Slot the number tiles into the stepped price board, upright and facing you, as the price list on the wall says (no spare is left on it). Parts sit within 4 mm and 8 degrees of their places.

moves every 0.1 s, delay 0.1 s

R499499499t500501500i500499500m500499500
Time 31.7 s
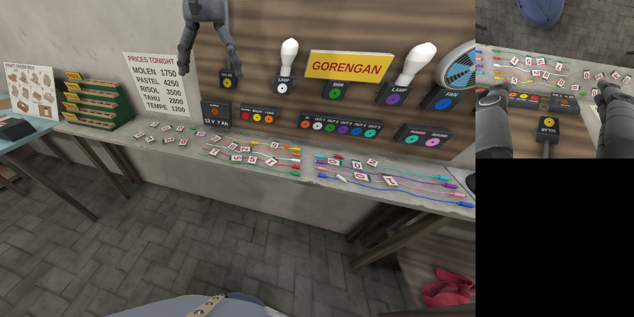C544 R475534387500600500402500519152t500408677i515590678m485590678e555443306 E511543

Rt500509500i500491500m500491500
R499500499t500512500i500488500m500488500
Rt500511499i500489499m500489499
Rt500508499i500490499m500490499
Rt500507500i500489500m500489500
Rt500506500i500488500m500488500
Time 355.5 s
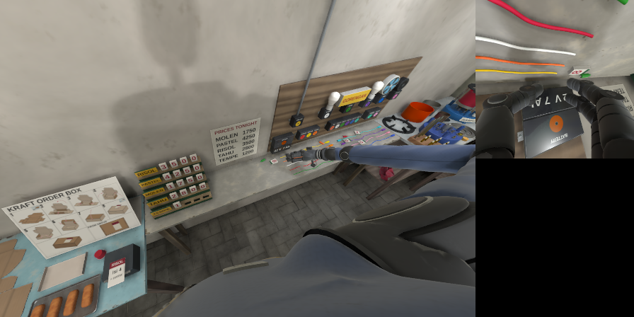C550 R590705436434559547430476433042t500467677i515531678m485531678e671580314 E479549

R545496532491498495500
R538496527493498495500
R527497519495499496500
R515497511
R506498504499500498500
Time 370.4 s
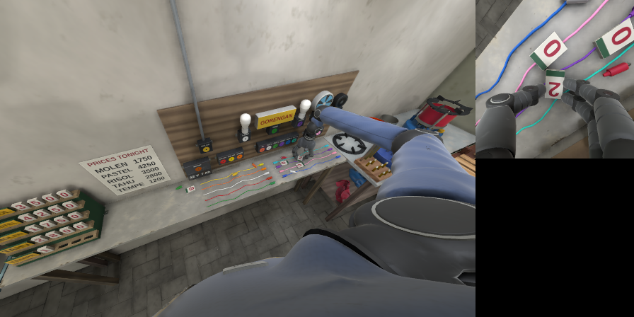C550 R610716439500600500409500541028t500473676i515524677m485523678e646595343 E479549

R503481490
R502486491
R501492495
R500496498
hold
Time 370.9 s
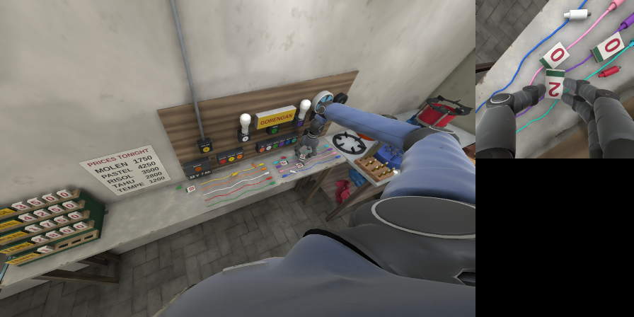C550 R611708436500600500409500541028t500473676i515524677m485523678e650591341 E479549

hold
hold
B500504500
B500510500
B500518499
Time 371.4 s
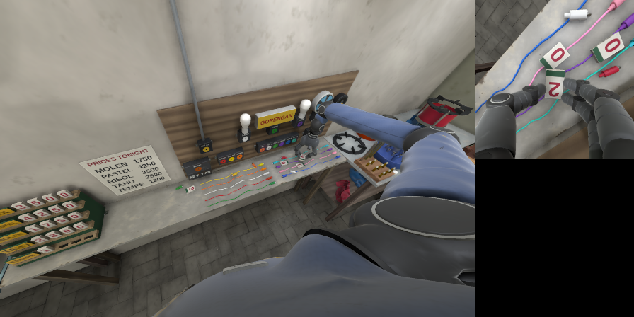C550 R611708436500600500409500541028t500473676i515524677m485523678e650591340 E479549

B499526499
B499533500
R498497498 B499540500
B499546499
B499552499
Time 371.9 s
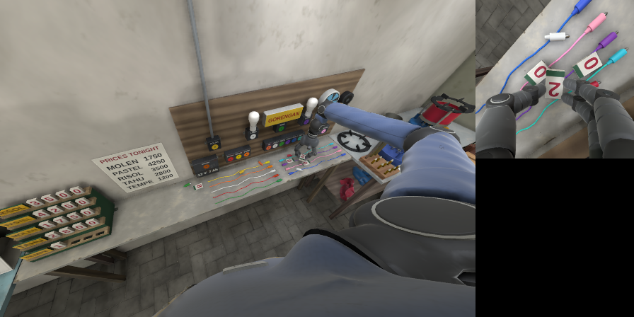C550 R610708436500600500409500541028t500473676i515524677m485523678e650591340 E479549

B499557499
B499562499
B499566499
B499569498
B499571498
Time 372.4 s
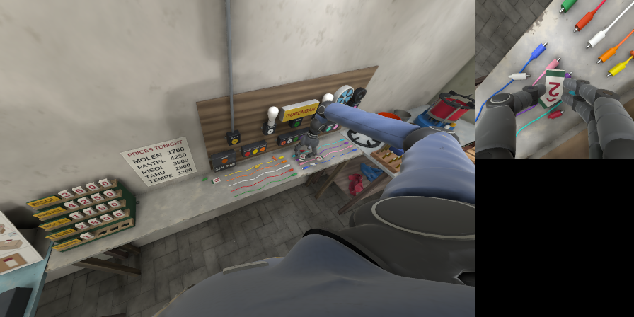C550 R610708436500600500409500541028t500473676i515524677m485523678e650591340 E479549

B499572499
B498573499
B498573499
B499573499
B499571498
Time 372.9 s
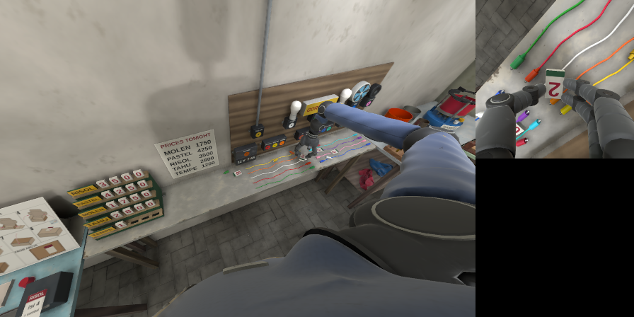C550 R611708436500600500409500541028t500473676i515524677m485523678e650591340 E479549

B499568498
B499564499
B499560499
B499556499
B499550499
